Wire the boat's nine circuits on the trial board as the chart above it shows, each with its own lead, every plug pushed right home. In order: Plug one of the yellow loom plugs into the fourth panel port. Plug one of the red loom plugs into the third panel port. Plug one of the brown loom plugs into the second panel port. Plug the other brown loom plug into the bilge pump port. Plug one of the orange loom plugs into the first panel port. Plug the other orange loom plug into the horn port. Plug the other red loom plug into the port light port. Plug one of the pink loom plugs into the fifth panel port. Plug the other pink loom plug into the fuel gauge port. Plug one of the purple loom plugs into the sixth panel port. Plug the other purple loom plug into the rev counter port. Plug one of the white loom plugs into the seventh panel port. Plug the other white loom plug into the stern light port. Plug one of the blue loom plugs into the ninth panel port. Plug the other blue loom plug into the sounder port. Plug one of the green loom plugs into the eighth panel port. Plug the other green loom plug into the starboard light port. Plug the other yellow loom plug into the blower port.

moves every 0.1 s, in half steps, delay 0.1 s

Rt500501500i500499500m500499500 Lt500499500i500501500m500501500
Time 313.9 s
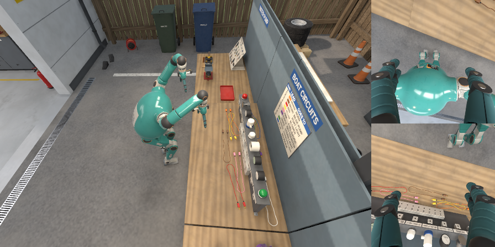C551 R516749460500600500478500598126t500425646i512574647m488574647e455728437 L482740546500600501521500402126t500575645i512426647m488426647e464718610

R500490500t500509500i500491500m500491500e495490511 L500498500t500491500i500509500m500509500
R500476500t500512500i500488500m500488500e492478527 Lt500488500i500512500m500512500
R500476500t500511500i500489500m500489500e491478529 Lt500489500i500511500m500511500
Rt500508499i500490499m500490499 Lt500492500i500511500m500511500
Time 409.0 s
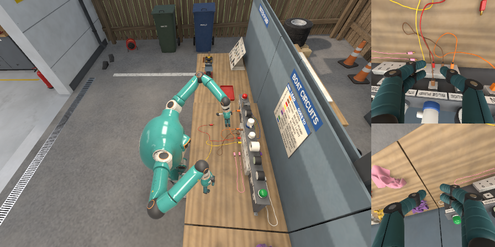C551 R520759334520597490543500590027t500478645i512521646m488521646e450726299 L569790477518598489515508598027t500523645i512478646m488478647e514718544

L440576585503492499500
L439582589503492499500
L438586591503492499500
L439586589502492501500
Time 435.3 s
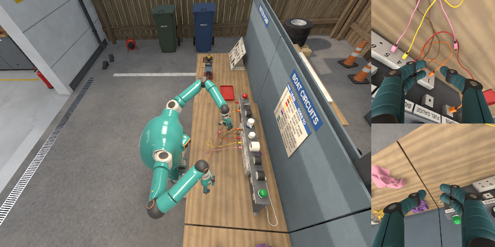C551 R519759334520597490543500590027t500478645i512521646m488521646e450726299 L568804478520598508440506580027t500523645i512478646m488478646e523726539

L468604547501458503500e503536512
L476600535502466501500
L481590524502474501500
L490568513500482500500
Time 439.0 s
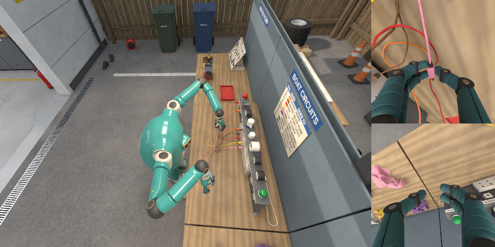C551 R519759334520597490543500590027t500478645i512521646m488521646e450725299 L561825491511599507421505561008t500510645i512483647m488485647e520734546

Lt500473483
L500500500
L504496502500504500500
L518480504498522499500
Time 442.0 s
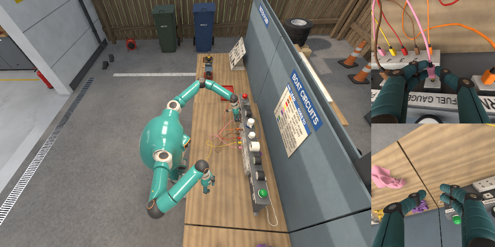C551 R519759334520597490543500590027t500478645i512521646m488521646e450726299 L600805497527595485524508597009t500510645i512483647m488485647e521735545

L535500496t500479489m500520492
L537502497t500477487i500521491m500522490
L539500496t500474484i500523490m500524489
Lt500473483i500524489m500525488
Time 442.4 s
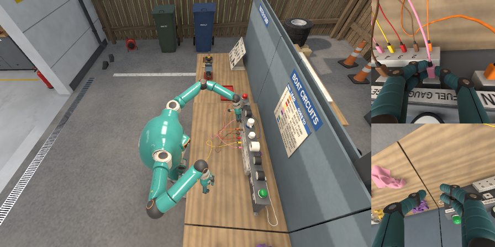C551 R518759334521597490543500590027t500478645i512521646m488521646e450726299 L603804496525596486524508597008t500509645i512482647m488485647e524736541

L528502497t500473484
L516502498e498492499
L504502500
L498502499
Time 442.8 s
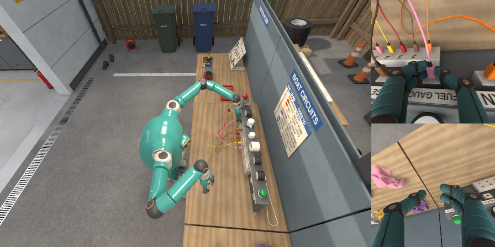C551 R519759334520597490543500590027t500478645i512521646m488521646e450726299 L603804497526595485524508597008t500509644i512482647m488485647e523735542

L496502498
L501502498
L505502498
L507502499
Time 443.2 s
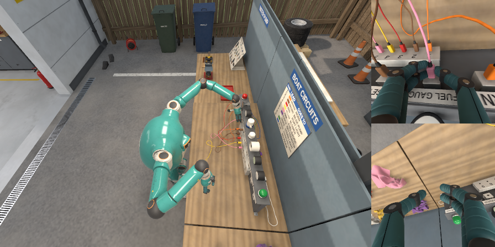C551 R519759334520597490543500590027t500478645i512521646m488521646e450726299 L603804496527595485524508597008t500509645i512482646m488485647e523735543

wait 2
L503502499t500479489i500518493m500519492
Lt500493497i500507498m500507498
L501500498t500501500i500499500m500499500
L497494501t500502500i500498500m500498500
L487470505500498500500t500503500i500497500m500497500
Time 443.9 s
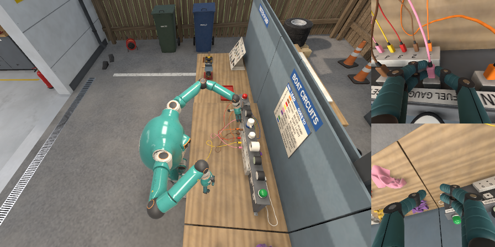C551 R519759334520597490543500590027t500478645i512521646m488521646e450726299 L602804496527595485524508597012t500511645i512481647m488483647e522735543

L468442512500494500500t500503500i500496500m500496500
L440428522502488501500t500510500i500495500m500494499
L417432529503484503500i500498500m500496499
L405436532504480506500t500507500i500501499e431462546
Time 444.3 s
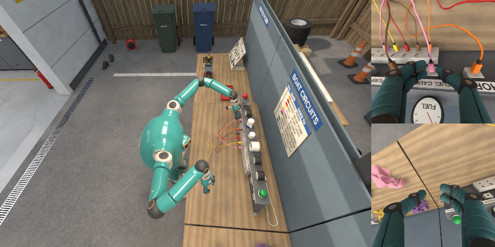C551 R519759334520597490543500590027t500478645i512521646m488521646e450726299 L593792500528595488518507598023t500518645i512476647m488479647e512728551

L399440534504478506500i500502500
L395440534504478506500
L394442536504478506500t500501500m500501500
L394442536504478506500
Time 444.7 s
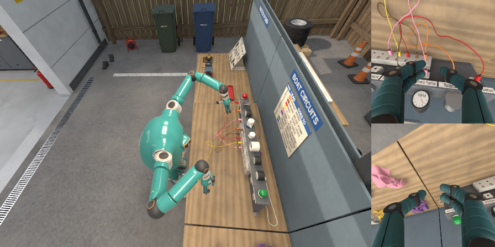C551 R519759334520597490543500590027t500478645i512521646m488521646e450726299 L571778507527596495502505600027t500522645i512478647m488477646e496723560

L394442536506476507500
L399444534506478507500
L407448533504480506500
L420454528502482505500
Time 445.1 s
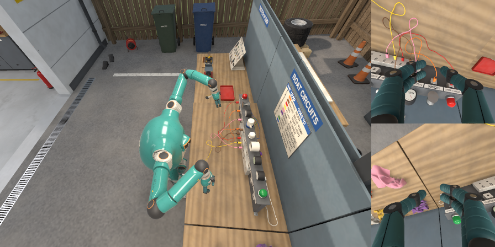C551 R519759334520597490543500590027t500478645i512521646m488521646e450726299 L549766515524597502485501599028t500523645i512478647m488478646e481725566

L436464522502484505500
L462480512
L488494503
hold
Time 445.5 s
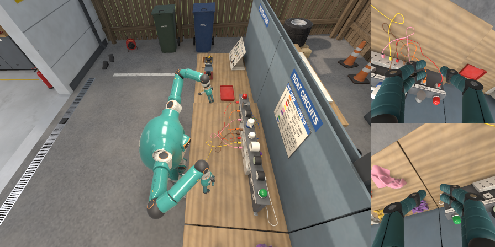C551 R519759334520597490543500590027t500478645i512521646m488521646e450726299 L538760519522597506476500597028t500523645i512478647m488478646e475726568

hold
hold
B501501506
B503502515
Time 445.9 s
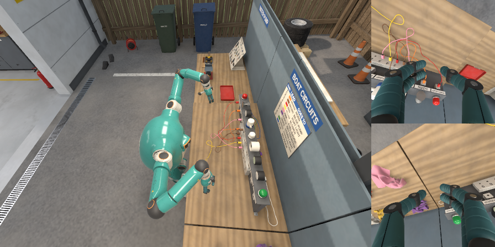C551 R519759334520597490543500590027t500478645i512521646m488521646e451726300 L538760519522597506476500597028t500523645i512478647m488478646e475726568

B505504527
B508505537
B510506547
B511507555
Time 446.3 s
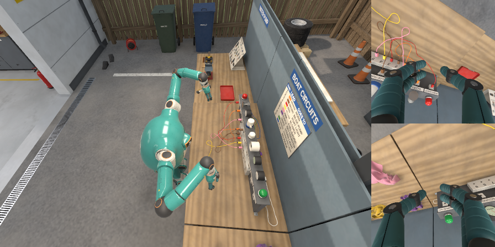C551 R531759343521597492535500594027t500478645i512521646m488521646e468726303 L532760528521597508467500595028t500523645i512478647m488478646e464726572

B512509563
B513510569
B514510575
B515510578
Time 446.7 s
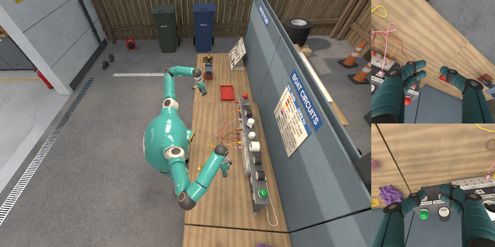C551 R553759365522597496516500599027t500478645i512521646m488521646e501726314 L518760547519597511450500586028t500523645i512478647m488478646e441726577

B515511579
L500500500 B515511578
B515510577
B515510575
